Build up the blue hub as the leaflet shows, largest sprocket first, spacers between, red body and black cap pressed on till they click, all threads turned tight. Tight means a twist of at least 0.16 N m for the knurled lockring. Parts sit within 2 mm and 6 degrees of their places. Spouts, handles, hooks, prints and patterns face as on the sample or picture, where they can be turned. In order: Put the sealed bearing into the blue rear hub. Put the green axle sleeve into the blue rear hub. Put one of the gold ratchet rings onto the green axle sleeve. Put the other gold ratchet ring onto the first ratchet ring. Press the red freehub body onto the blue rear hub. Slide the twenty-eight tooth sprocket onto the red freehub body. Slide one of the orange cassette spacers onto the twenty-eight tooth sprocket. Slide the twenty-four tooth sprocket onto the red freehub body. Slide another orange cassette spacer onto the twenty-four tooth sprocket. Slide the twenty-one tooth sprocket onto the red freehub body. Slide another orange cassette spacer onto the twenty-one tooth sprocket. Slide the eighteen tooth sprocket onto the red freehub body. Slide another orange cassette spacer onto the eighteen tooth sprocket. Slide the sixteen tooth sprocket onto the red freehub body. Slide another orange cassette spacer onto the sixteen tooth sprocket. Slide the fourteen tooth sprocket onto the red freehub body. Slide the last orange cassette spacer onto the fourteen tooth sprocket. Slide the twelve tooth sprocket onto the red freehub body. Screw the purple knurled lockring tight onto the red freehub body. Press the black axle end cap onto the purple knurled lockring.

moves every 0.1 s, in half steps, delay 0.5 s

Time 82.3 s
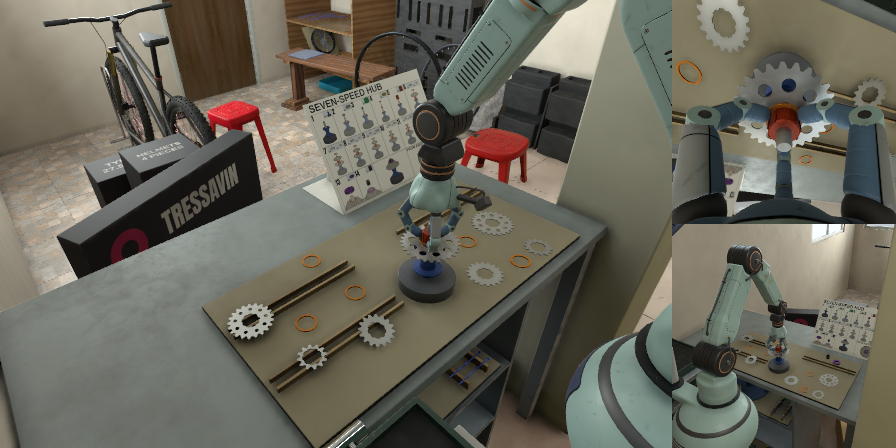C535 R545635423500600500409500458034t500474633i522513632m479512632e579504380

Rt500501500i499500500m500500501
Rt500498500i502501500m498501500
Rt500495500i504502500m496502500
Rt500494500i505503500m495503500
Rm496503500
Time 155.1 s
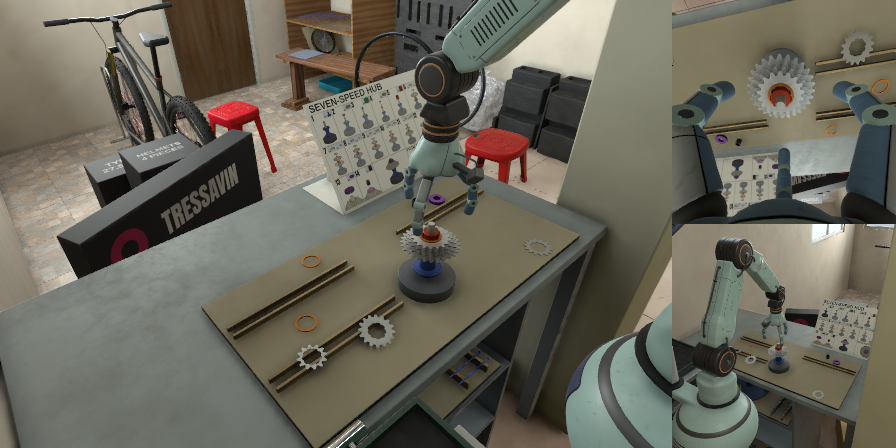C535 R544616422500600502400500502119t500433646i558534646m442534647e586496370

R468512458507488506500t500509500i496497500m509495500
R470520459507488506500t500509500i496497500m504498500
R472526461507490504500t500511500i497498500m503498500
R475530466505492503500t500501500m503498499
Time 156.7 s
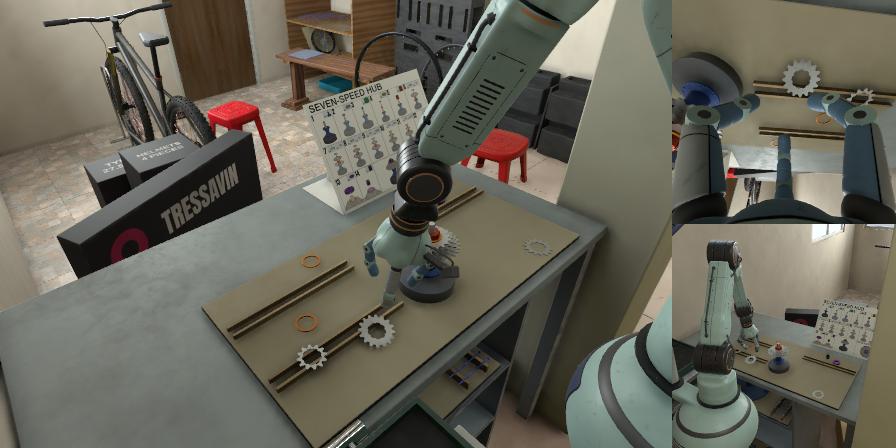C535 R522636393488598517403492475062t500461647i534519647m466520647e571500363

R492528498
R496522501
R500516502
R500510502
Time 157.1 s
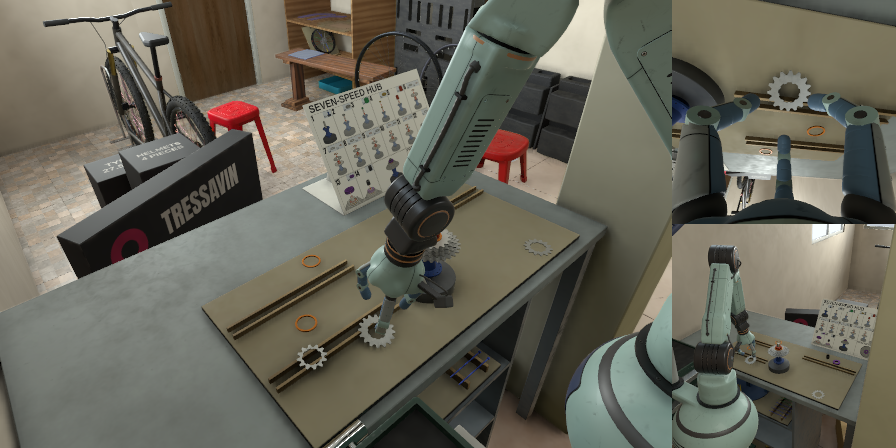C535 R519646389485597519405491471063t500461647i534520647m466520646e563505364

R500504502
hold
hold
R498506502
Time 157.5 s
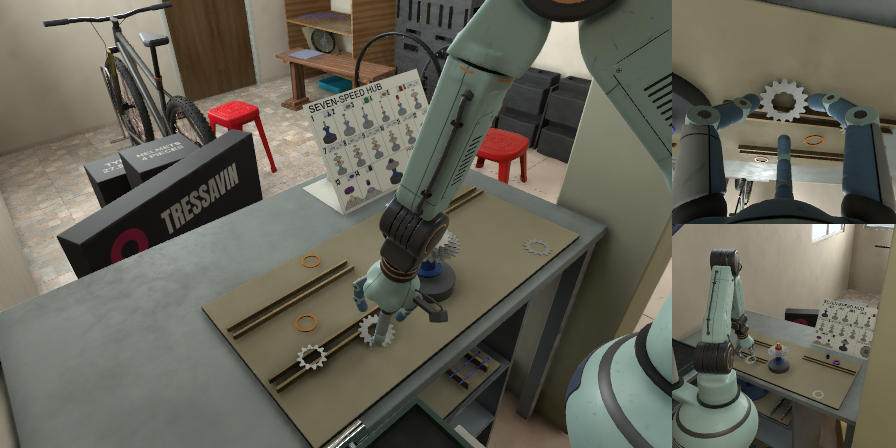C535 R517652389485597519405491471063t500461647i534520647m466520646e557510365

R497514503500498498500
R497518503
R495518503500500498500
R495516503
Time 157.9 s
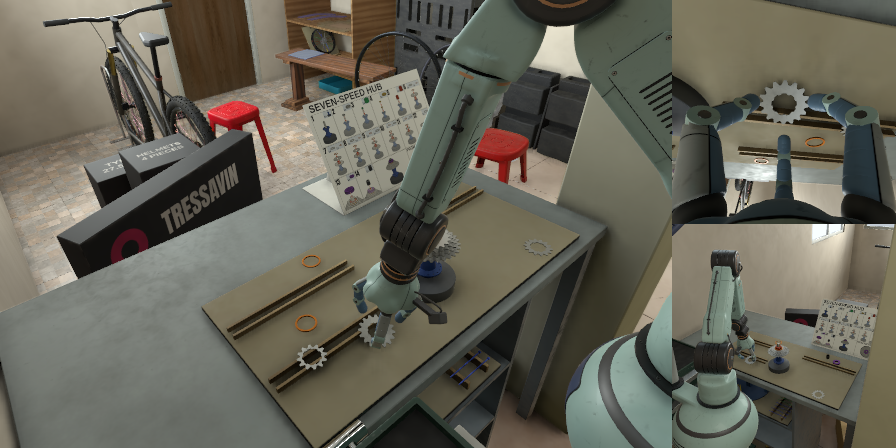C535 R517653389485597519405491471063t500461647i534520647m466520646e556511366

R497512503
R500506502
R500502500
hold
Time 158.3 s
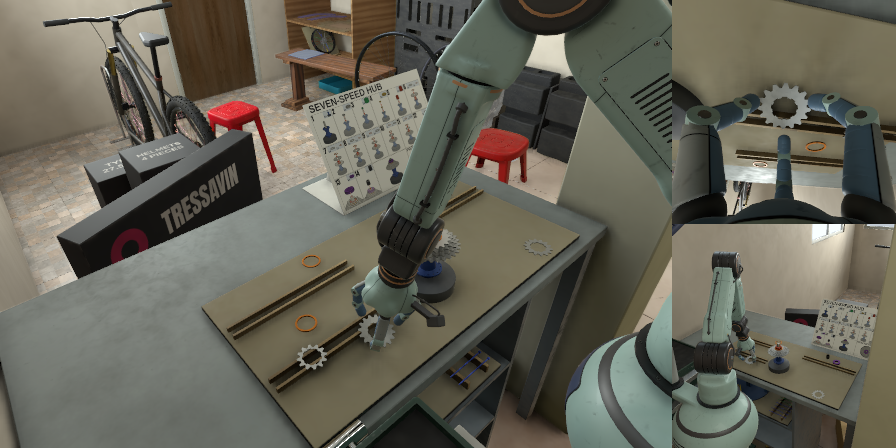C535 R517656390485597519405492470063t500461647i534520647m466520646e554513367

hold
Rt500506500i496498500m504497500
hold
Rt500506500i496497500m504498500
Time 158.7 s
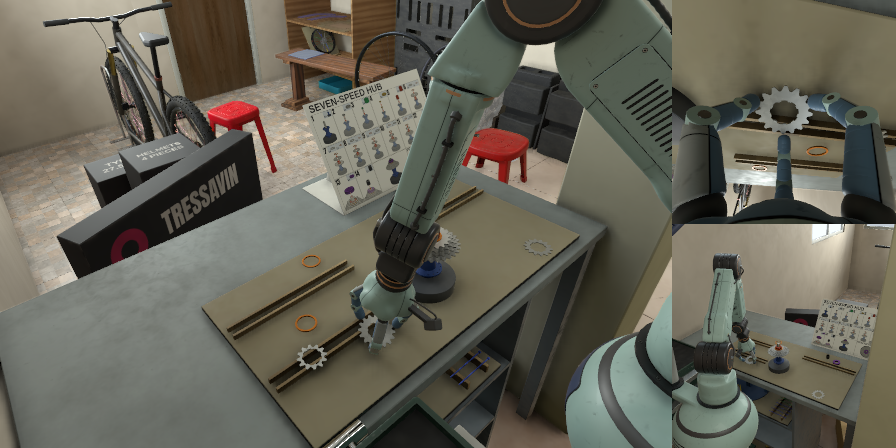C535 R516658390486597519405492470063t500461647i534520647m466520646e552515368

Rt500500499i500499500m504498500
Ri501500500m504498500
Rm504498500
Rm504497500
Rm504497500
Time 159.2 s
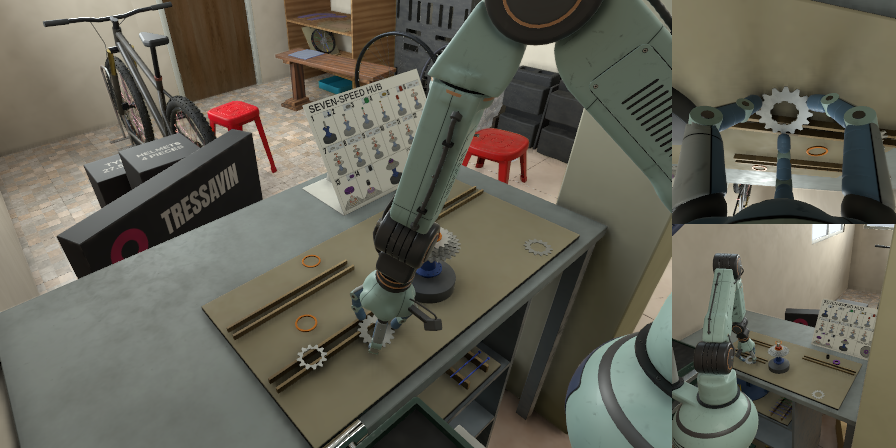C535 R516658390486597519405492470059t500463647i533519647m468519646e552515368

Rt500506499i491495498m508495498
Rt500507499i489494497m509495497
Rt500507498i489494497m510495496
Rt500505499i490495497m511495496
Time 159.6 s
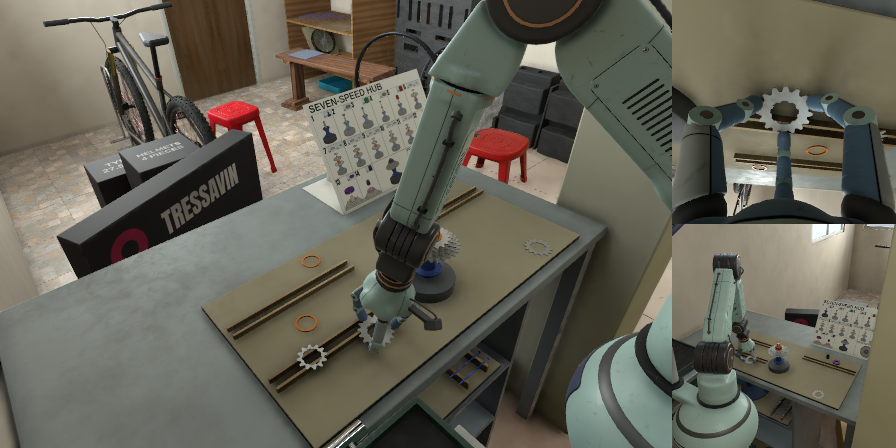C535 R516658390486597520405492470055t500464646i533519647m471517647e552515368

Rt500506498i489494496m512494495
Rt500507498i487493496m513493495
Rt500508497i486493495m514493494
Rt500509497i485492495m516492494
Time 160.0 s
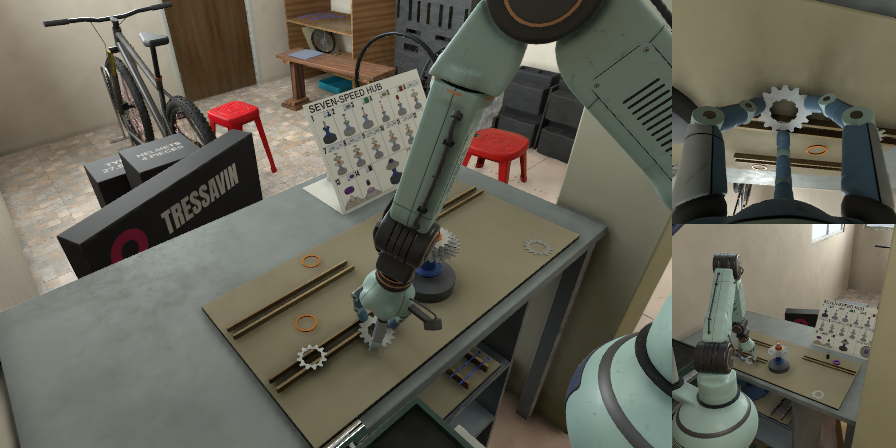C535 R516658390486597520405492470050t500468646i530517646m472515647e552515368

R502494500t500510497i484491494m517491493
R502484498i483491494m518491493
R505462497t500512496i482490493m519490492
R510444502t500513496i480490493
R517430514498500498500t500514495i479489492m521489490
R523424526497498497500
R526418532495498497500t500515494i477488490m523488489
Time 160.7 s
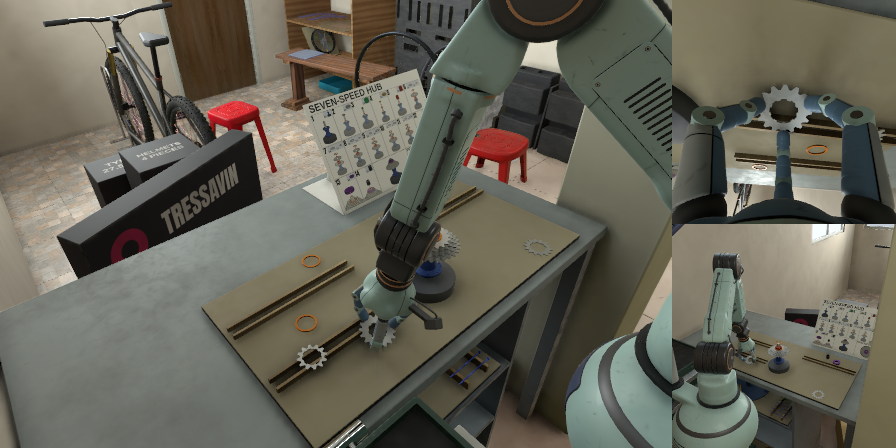C535 R516657390486597519405492470050t500468646i530517646m472515647e553515367

R528410539493500494500
R532406542493500494500t500517494i475487489m525487488
R535408547493498494500t500518493i474486488m526486487
R543420556491498494500
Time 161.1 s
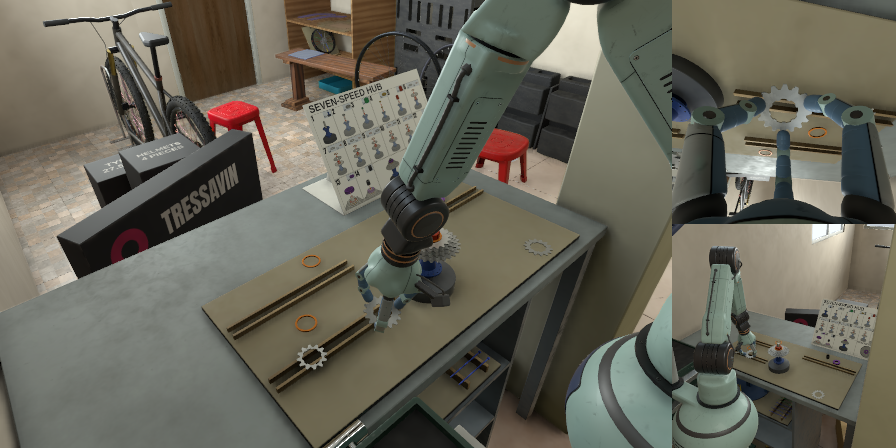C535 R519644392487597519405493470049t500468646i531516646m473515647e561507365

R553438569490498492500
R560462581488498489500
R562488583487498487500
R552516571490498490500
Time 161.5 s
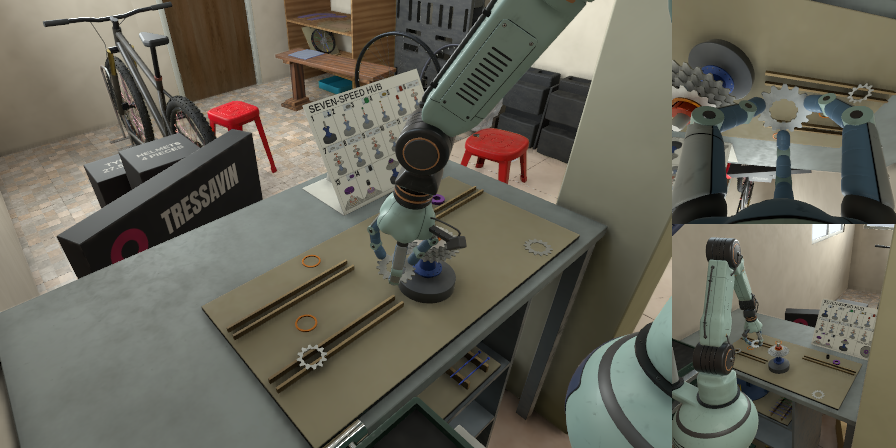C535 R526624400489599514405494470049t500468646i531516646m473515647e578497362

R534542548495500495500
R517550524499500496500
R507542508
R502526500
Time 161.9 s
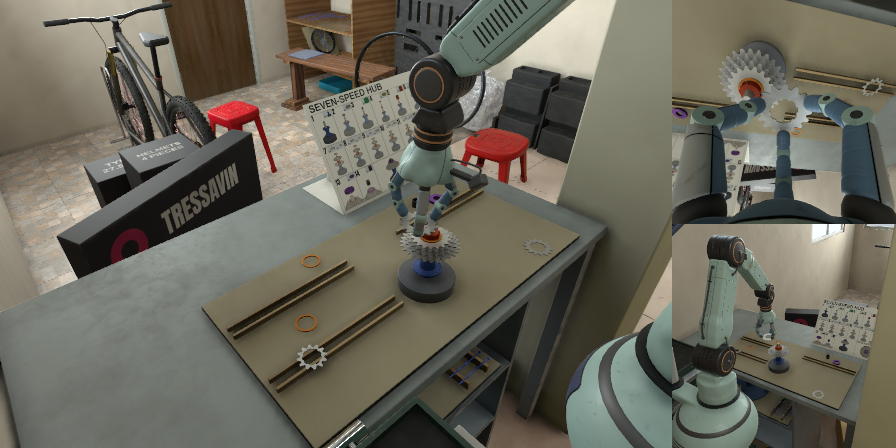C535 R538613415495600505405497469049t500468646i531516646m473515647e587493363

R500512498
hold
R500500500
hold
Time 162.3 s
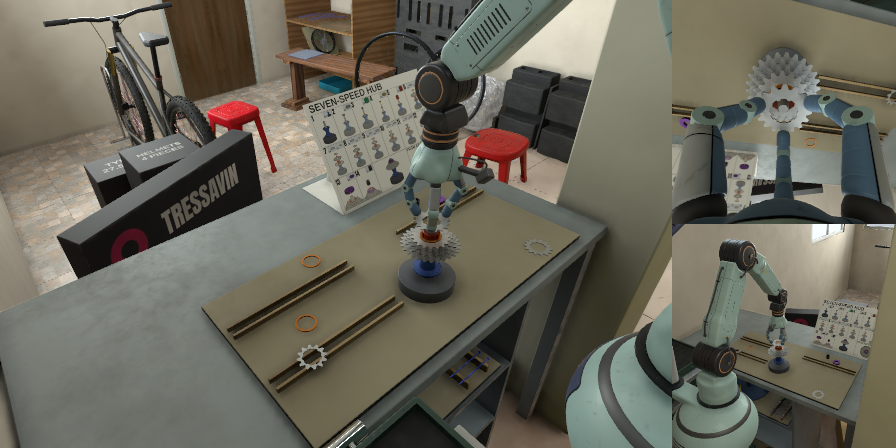C535 R545620423499600500405499468049t500468646i531516646m473515647e585498373

R500502500
R500506500500502500500
R500508500
R500510500
R500510500
R500510500
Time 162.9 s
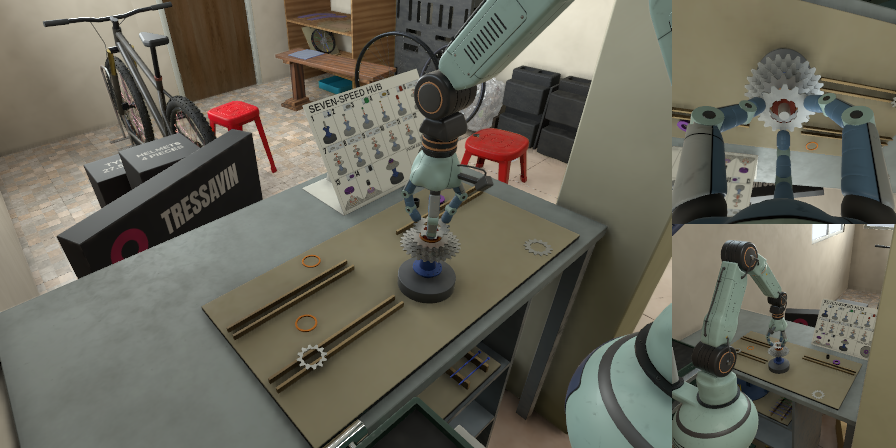C535 R545623423500600500405500468049t500468646i531516646m473515647e583499375

R500510500
R500510500
R500508500
hold
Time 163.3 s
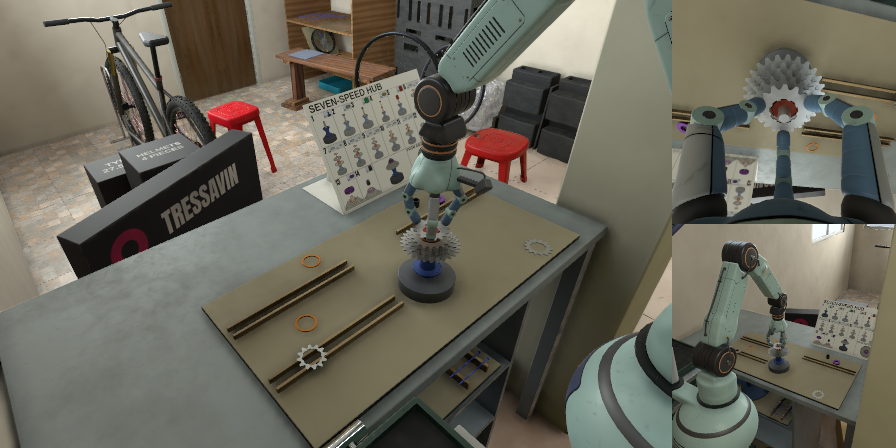C535 R545625423500600500405500469049t500468646i531516646m473515647e583500376

R500502498
hold
R500500500
hold
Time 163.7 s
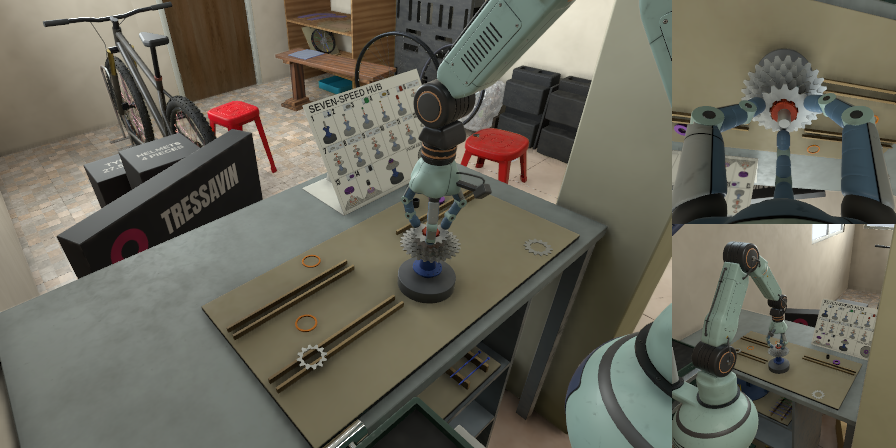C535 R545627423500600500405500469049t500468646i531516646m473515647e582501377

Rt500517494i475487489m524487488
Rt500508497i486493495m513494494
Rt500498500i498500499m499501499
Rt500494501i503503500m494504500
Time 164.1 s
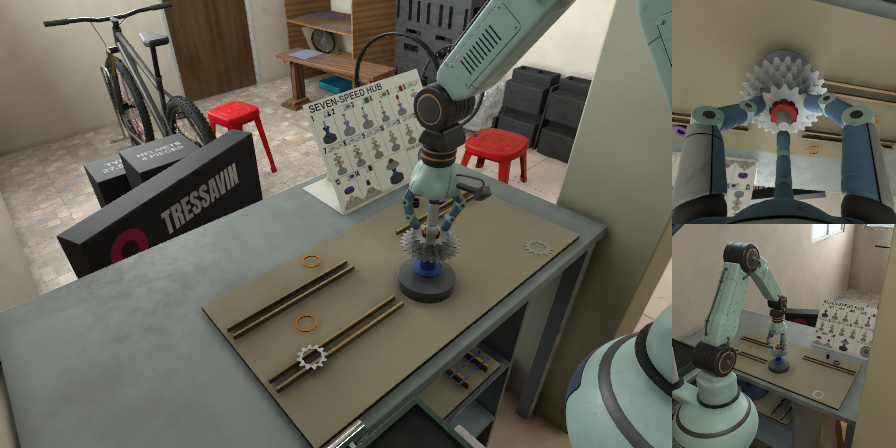C535 R545628423500600500405500469049t500468646i531516646m473515647e581501377

Rt500493501m493505500
Rt500495501
Rt500499500m498502500
hold
R500496500
R500486500
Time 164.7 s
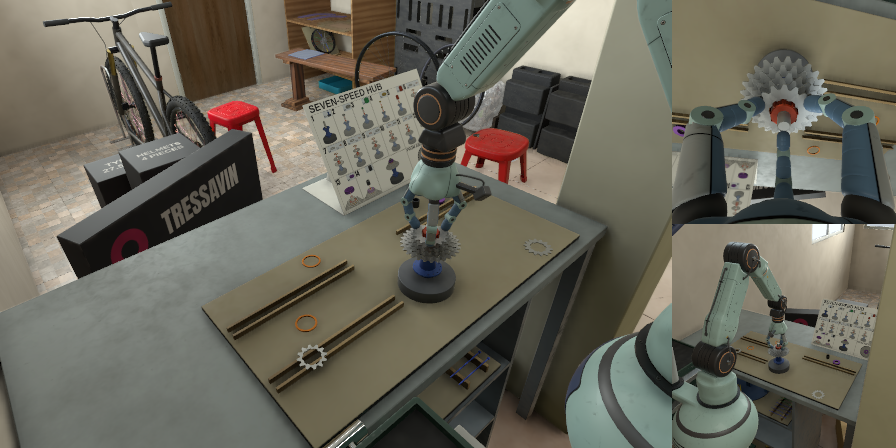C535 R545628423500600500405500469052t500466646i530517646m471516646e581501377

R500472500
R500460500
R500458500
R500468500
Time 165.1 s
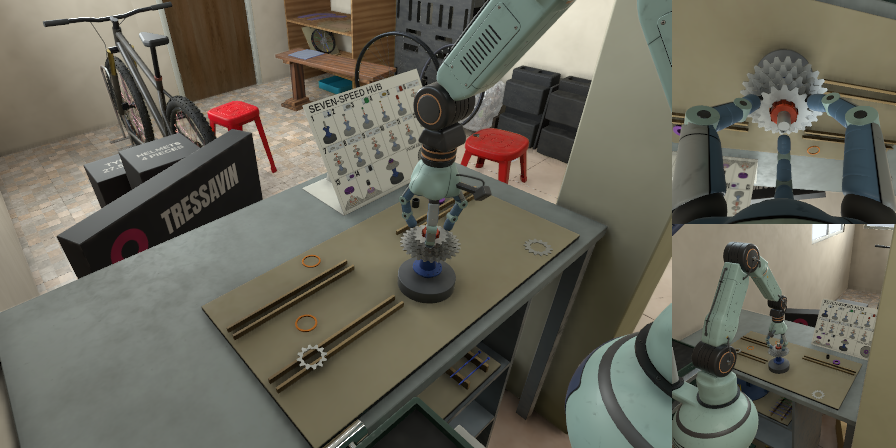C535 R545628423500600500405500469061t500462646i533519646m466520646e581501377

R500480500
hold
hold
hold
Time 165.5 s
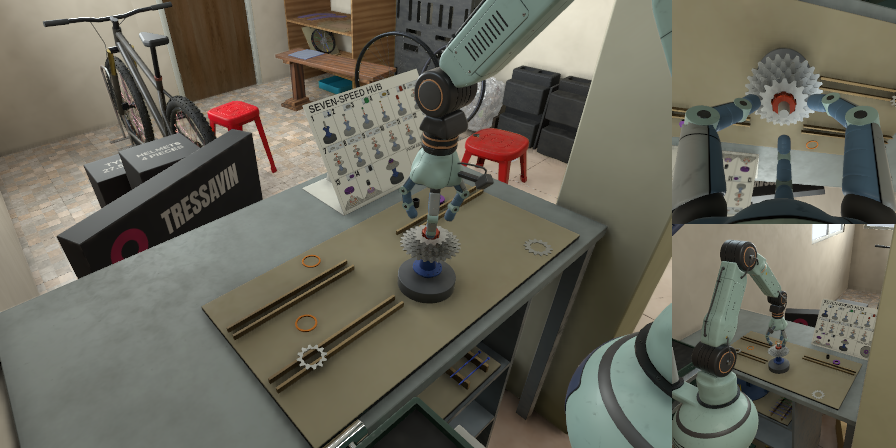C535 R545621423500600501405500469061t500462646i533519646m466520646e584499374

Rt500498501i502501501m499501501
Rt500487503i511507503m490506503
Rt500474504i524514504m476513504
Rt500464500i531518500m468518500
Rt500473498i526515497m473515497
